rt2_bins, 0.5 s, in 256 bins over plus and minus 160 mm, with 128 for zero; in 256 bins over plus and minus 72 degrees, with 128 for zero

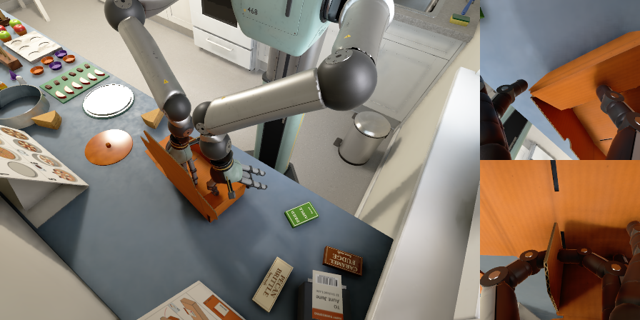R 522 -90 889, 14 -17 -97, 20 97 -14, 0, tips 0 -12 129, 23 83 142, 0 5 130, -23 77 145. L 493 144 953, -13 14 -98, 70 -69 -19, 86, tips 0 56 145, 23 -98 133, 0 -48 146, -23 -102 129. Base. Camera 817 382 1672, -48 -32 -81, -59 81 3

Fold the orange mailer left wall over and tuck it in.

0 128 129 128 128 128 128 255 128 128 128 128 128 128 128 128 128 128 128 128 122 137 148 130 129 162 90 128 125 128 128 129 129 128 128 128 128 128 128 128 128 128
